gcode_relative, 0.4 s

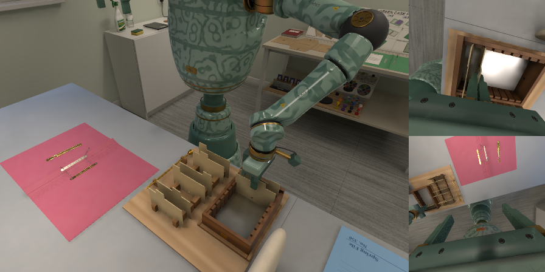R 410 -35 1269, 0 0 -100, 0 -100 0, 110. L 348 436 842, 0 0 -100, 100 5 0, 2. Base. Camera 802 623 1389, -60 -51 -62, -65 76 0

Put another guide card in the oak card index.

T2 G91 G1 X-0.8 Y0.4 Z0.8 A0.3 B-0.3 C0.0 S13.6
